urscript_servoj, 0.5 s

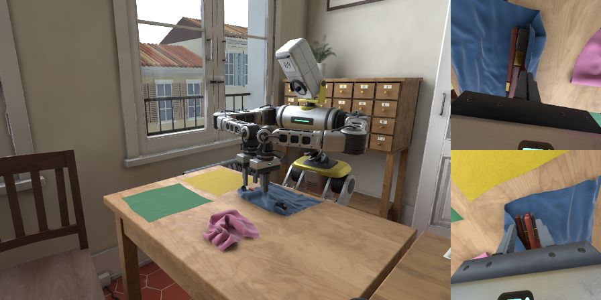R joints 89 20 -91 95 89 -88 -4, 432 -33 801, 0 0 -100, -98 19 0, 40. L joints 86 24 -86 88 87 -92 -37, 472 72 808, 0 0 -100, 98 -20 0, 2. Torso joints 271. Base. Camera 1269 690 1210, -67 -70 -24, -72 69 -1
servoj([1.5487, 0.3482, -1.5944, 1.6501, 1.5451, -1.5426, -0.0754]) # right
rq_move(162) # right
servoj([1.5046, 0.4126, -1.5067, 1.5383, 1.5116, -1.6055, -0.6460]) # left
rq_move(251) # left
set_torso([0.271])
set_base([0.000, 0.000, 0.0000])

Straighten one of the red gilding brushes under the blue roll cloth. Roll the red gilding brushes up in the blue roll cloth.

servoj([1.5571, 0.3300, -1.5814, 1.5612, 1.5580, -1.5573, -0.1454]) # right
rq_move(255) # left
